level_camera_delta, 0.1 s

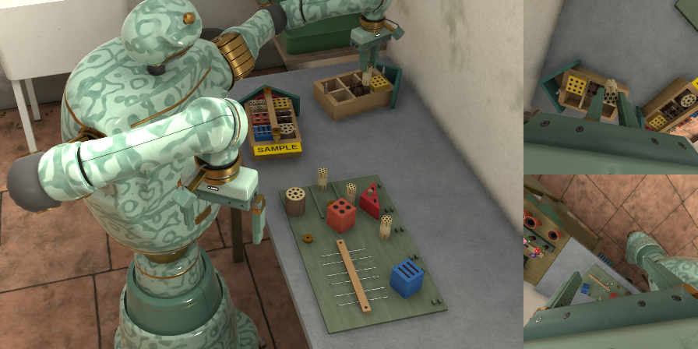R -78 806 773, 0 100 1, -94 -1 35, 110. L 282 1070 1647, 0 100 -2, -83 -1 -55, 24. Base. Camera 1262, -1 67 74, 100 2 0

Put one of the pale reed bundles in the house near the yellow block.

R500500500 L515501553501497500496 B500500500
